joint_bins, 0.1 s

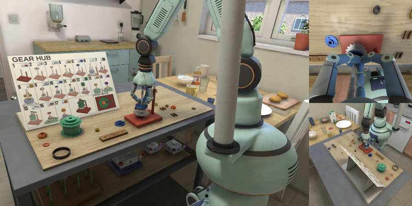R joints -17 15 130 -6 27 149, 332 108 97, 1 0 -100, -59 -81 -1, 0, tips 0 -7 131, 7 4 132, -7 4 131. Torso joints 263. Base. Camera -295 715 466, 62 -68 -39, -71 -70 8

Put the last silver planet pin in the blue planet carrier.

128 129 127 128 128 128 29 128 128 128 128 128 128 128 128 128 128 128 128 128
